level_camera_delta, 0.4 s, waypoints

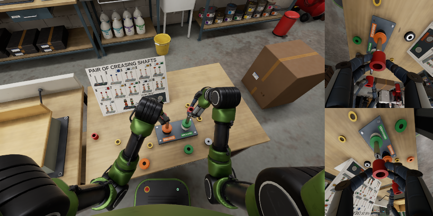R 144 612 365, -37 93 3, -17 -4 -98, 24, tips 0 -20 144, 12 21 146, -12 22 146. L 4 611 329, 35 93 13, -42 3 91, 23, tips 0 20 144, 12 -21 146, -12 -19 146. Base. Head 0 58. Camera 857, 0 85 52, 100 0 0

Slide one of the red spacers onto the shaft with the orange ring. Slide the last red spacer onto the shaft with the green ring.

R501501503501500500485t500518493i500485495m500484495 L520502507500500500485t500482493i500518494m500515495 B500500500
